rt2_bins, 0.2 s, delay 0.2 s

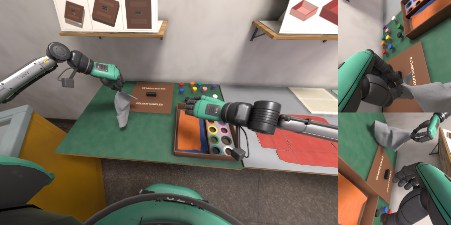R 414 -59 201, 61 7 -79, 7 99 15, 64, tips 15 7 125, 21 87 125, 4 87 126, -13 87 122, -28 89 109. L 500 306 221, 25 4 -97, -36 93 -5, 0, tips 14 -36 123, 22 -48 125, 4 -46 126, -13 -47 122, -28 -49 109. Base. Head 8 46. Camera 120 11 561, 62 10 -78, 14 -99 -1

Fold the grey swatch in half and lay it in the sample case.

0 129 136 128 124 117 131 71 128 127 128 128 129 128 128 129 128 128 129 128 128 128 128 133 116 140 131 121 117 255 128 128 128 128 128 128 128 128 128 128 128 128 128 128 128 128 128 128 128 128
